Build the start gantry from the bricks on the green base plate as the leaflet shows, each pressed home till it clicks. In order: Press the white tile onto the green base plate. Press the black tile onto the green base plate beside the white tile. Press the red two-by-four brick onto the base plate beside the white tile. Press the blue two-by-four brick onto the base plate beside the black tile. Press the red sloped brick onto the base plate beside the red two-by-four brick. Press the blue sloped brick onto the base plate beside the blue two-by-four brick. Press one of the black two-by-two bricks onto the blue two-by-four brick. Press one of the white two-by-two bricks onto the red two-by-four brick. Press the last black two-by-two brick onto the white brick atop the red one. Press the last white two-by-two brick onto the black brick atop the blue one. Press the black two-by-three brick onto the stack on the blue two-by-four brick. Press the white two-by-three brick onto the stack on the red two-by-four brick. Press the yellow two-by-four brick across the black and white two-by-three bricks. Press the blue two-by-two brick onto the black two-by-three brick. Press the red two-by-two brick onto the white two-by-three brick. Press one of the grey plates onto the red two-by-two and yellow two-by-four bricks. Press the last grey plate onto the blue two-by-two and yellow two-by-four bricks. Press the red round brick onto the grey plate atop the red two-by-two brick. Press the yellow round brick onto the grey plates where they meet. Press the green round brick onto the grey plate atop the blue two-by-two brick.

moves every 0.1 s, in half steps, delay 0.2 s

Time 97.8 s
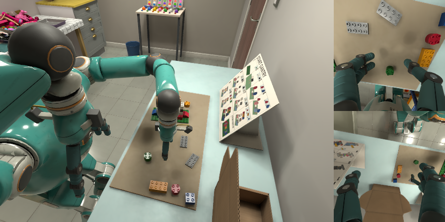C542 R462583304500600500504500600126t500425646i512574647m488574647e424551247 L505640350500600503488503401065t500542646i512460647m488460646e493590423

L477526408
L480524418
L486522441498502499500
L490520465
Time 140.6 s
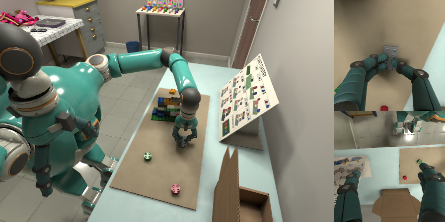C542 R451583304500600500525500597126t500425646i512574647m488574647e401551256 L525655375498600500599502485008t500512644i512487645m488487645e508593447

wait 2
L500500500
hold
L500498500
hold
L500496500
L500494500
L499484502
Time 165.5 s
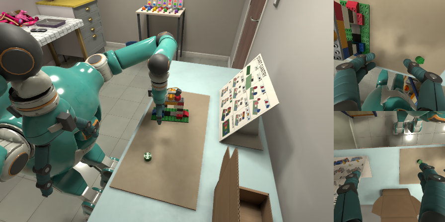C542 R451583304500600500525500597126t500425646i512574647m488574647e401551256 L497629384501600504500504400062t500541646i512461646m488461647e503580455

L468552416497494501500
L471552421498496499500
L474548431498496499500
L481538450498496499500
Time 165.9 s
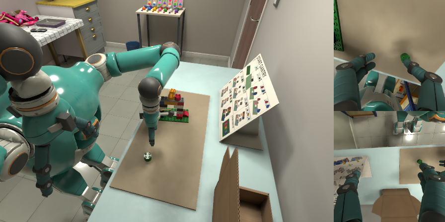C542 R451583304500600500525500597126t500425646i512574647m488574647e401551256 L490640365500600503505503400062t500541646i512461646m488461647e508584435

L490528474
L495514488
L499504497
hold
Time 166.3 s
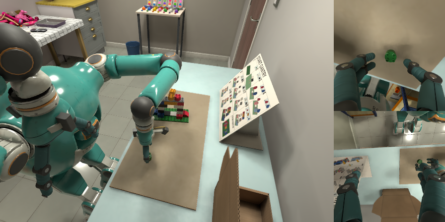C542 R451583304500600500525500597126t500425646i512574647m488574647e401551256 L486649354500600503508503400062t500541646i512461646m488461647e509589423

hold
L500514500t500496500i500504500m500504500
L501526498t500488500i500512500m500512500
L500530500t500488500i500512500m500512500
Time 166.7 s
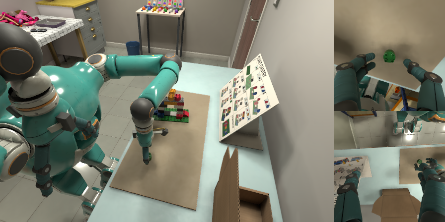C542 R451583304500600500525500597126t500425646i512574647m488574647e401551256 L486649353500600503508502400062t500541646i512461646m488461647e509590422

L500526500t500488500i500512500m500512500
L500516500t500487500i500512500m500512500
Lt500487500i500512500m500512500
Lt500496499i500502499m500503499
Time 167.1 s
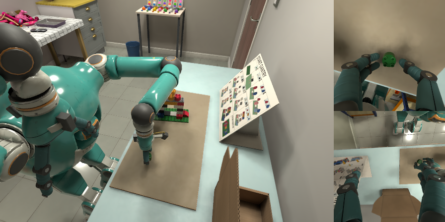C542 R451583304500600500525500597126t500425646i512574647m488574647e401551256 L486655353500600503508503400039t500529646i512472647m488472647e509593422

L500500500t500491496i500507497m500507497
Lt500482492i500514495m500513495
Lt500478490i500518494m500517494
L500498500
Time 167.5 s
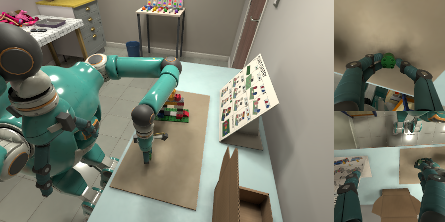C542 R451583304500600500525500597126t500425646i512574647m488574647e401551256 L486656353500600503508502400025t500521646i512478646m488479646e509593422

L500488500t500478490i500518493
L502474507i500518494
L508460528500502500500
L513448550
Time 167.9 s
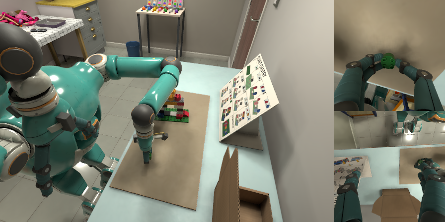C542 R451583304500600500525500597126t500425646i512574647m488574647e401551256 L486655353500600503508503400022t500519645i512479646m488481646e509593422

L517444571502504501500
L520446580502506501500
L521450585502506501500e485468592
L520450586502506501500
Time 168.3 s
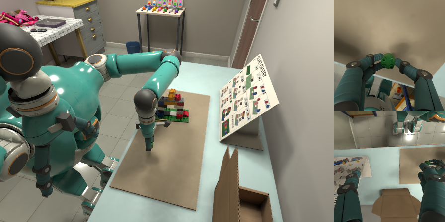C542 R451583304500600500525500597126t500425646i512574647m488574647e401551256 L488644363500600503506503400022t500519645i512479646m488481646e509587433

L522452587502506501500
L522456589502506501500
L522458589502506501500
L523458590502506501500
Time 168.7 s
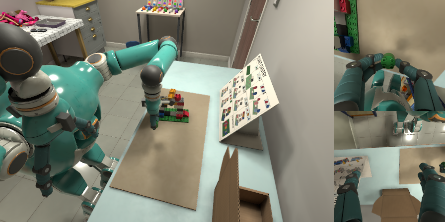C542 R451583304500600500525500597126t500425646i512574647m488574647e400551256 L493633382501600503501503400022t500519645i512479646m488481646e504581453

L523460590502508501500
L523464590500508500500
L522474587500506500500
L520484582502504501500
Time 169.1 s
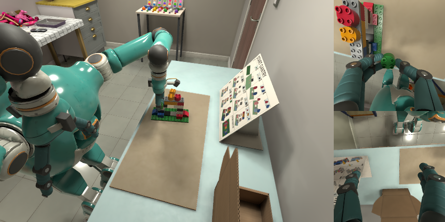C542 R451583304500600500525500597126t500425646i512574647m488574647e400551256 L498624401501600504496504400022t500519645i512479646m488481646e495579472

L514496559502504501500
L510504535
L506508515
L503506503
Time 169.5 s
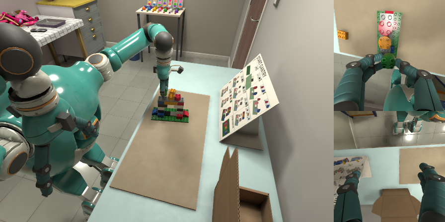C542 R451583304500600500525500597126t500425646i512574647m488574647e400551256 L501621418500600504492504400022t500519645i512479646m488481646e483578486

L500504500
hold
hold
hold
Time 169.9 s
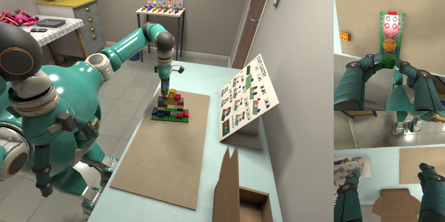C542 R451583304500600500525500597126t500425646i512574647m488574647e400551256 L502622420501600504492504400022t500519645i512479646m488481646e482578488

hold
L498506499
L498514499501500498500t500479491i500519493
L500518500
L502518501
L502516501
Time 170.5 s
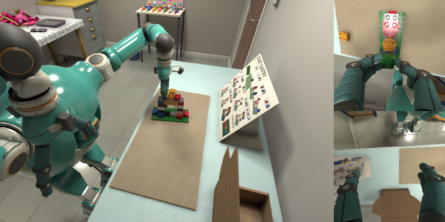C542 R451583304500600500525500597126t500425646i512574647m488574647e400551256 L502623420501600505492505400022t500519645i512479646m488481646e482579488

L503514499e497498501
L503512499
L500508500
L500512500
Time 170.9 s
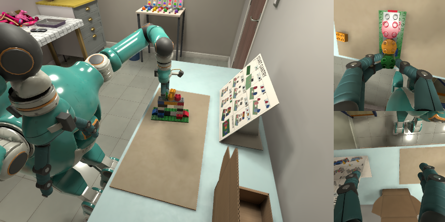C542 R451583304500600500525500597126t500425646i512574647m488574647e401551256 L502627420501600505492505400022t500519645i512479646m488481646e482579488

L499518502
L499522502
L499522502
L499522502i500518494m500516494
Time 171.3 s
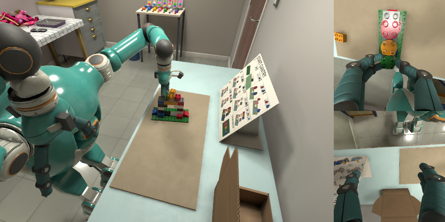C542 R451583304500600500525500597126t500425646i512574647m488574647e401551256 L502629420502600505492505400022t500519645i512479646m488481646e481579489

hold
hold
L501510503t500489496i500509498m500509498
L499502502t500501500i500501500m500501500
L499500502t500501500i500499500m500499500
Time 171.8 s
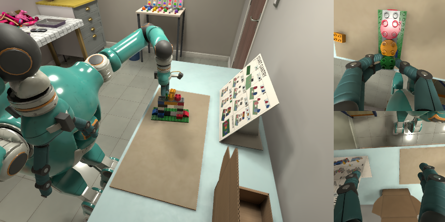C542 R451583304500600500525500597126t500425646i512574647m488574647e401551256 L502629420502600504492505400021t500519644i512479646m488481645e481579489

L499500502t500502500i500497500m500497500
L500488500t500503500i500496500m500496500
L500472500t500508500i500492500m500491500
L500446500t500518500i500484500m500484500
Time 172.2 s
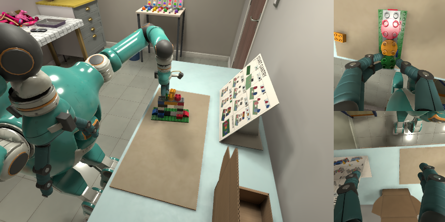C542 R451583304500600500525500597126t500425646i512574647m488574647e401551256 L502629420502600505492505400026t500522645i512477646m488479646e481579489

L496424501t500524501i500478501m500477501
L484414503
L477420505t500511500i500489500m500488500
L480440504e497476491
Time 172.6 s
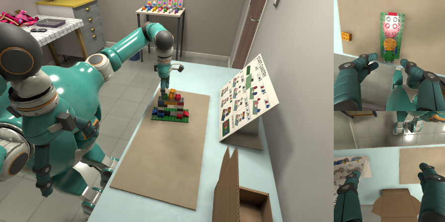C542 R451583304500600500525500597126t500425646i512574647m488574647e401551256 L502618420502600504492505400057t500538645i512463647m488464646e482577487

L484464503t500502500
L491484501
L497496501
hold
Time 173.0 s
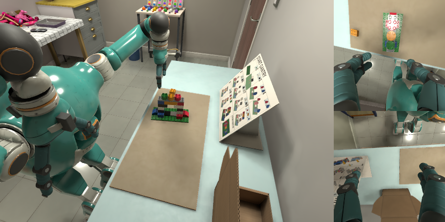C542 R451583304500600500525500597126t500425646i512574647m488574647e401551256 L498605421502600504492505400079t500548645i512452647m488452647e481573486

hold
hold
hold
hold
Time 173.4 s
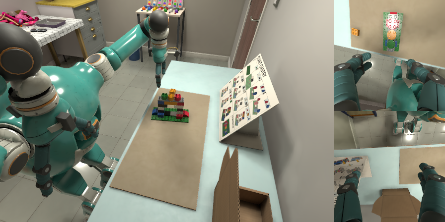C542 R451583304500600500525500597126t500425646i512574647m488574647e401551256 L497604421501600505492505400080t500549645i512452647m488452646e481572486

hold
hold
hold
hold
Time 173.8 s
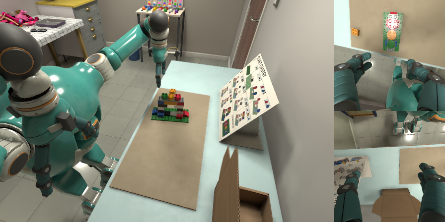C542 R451583304500600500525500597126t500425646i512574647m488574647e401551256 L497604421501600505492505400080t500549645i512452647m488452646e481572486

done
